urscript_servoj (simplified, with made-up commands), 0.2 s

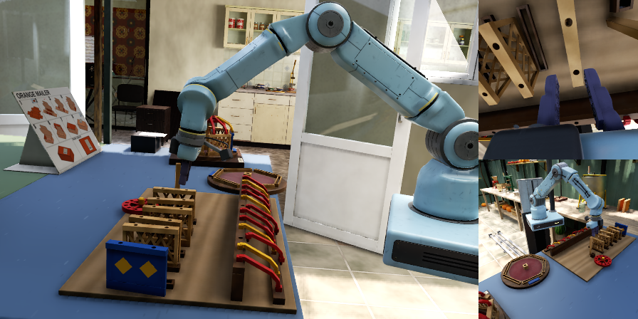R joints -18 50 7 80 -23 50 -4, 649 239 128, 14 4 -99, 34 -94 1, 27. Torso joints 573. Base. Camera 188 1093 393, 35 -91 -21, -93 -37 7
servoj([-0.3147, 0.8761, 0.1306, 1.3938, -0.3988, 0.8642, -0.0624])
rq_move(158)
set_torso([0.573])
set_base([0.000, 0.000, 0.0000])

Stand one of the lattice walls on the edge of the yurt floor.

servoj([-0.3164, 0.8814, 0.1306, 1.3940, -0.3965, 0.8555, -0.0579])
set_base([0.000, 0.000, 0.0003])
